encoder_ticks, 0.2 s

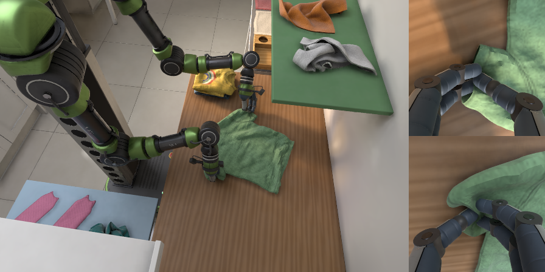R joints -13 -2 109 -37 -104 -85, 467 -187 826, 14 9 -99, -2 100 9, 0, tips 0 -7 146, 12 7 146, -12 6 148. L joints 7 16 83 49 -104 58, 597 163 827, 31 -23 -92, -46 -89 7, 0, tips 0 4 142, 12 -3 144, -12 -6 145. Torso joints 626. Base. Camera 478 -573 1766, -7 51 -86, 99 14 0
1897,2022,3287,1630,865,1082,0,0,-7,146,12,7,146,-12,6,148,2123,2227,2987,2605,867,2713,0,0,4,142,12,-3,144,-12,-6,145,626,0,0,2048

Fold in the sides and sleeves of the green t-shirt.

1902,2022,3287,1636,865,1080,0,0,19,131,12,-9,138,-12,-16,136,2126,2222,2994,2606,870,2723,0,0,-1,140,12,-1,143,-12,-2,144,626,0,0,2048
